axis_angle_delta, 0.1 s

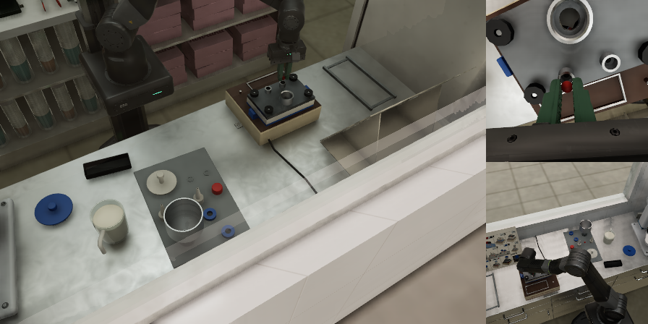R 452 400 156, 0 0 -100, -28 -96 0, 12. Base. Camera 1285 -296 1099, -50 34 -80, 52 85 3

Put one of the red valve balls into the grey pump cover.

position: 0.1 0.0 -0.3; gripper: 0.0
base: 0.0 0.0 0.0
